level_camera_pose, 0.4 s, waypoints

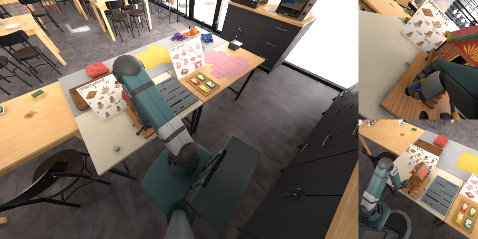R -271 813 441, -5 100 0, -62 -3 78, 17, tips 15 29 124, 21 61 126, 4 62 125. Base. Head -51 58. Camera 864, 0 85 53, 100 0 0
R432703360495600500438497578017t500500500i500500500m500500500 B500500500 E500500

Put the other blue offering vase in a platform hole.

R433705359482597515439477576003t502516496i500490497m501497499 B499500500
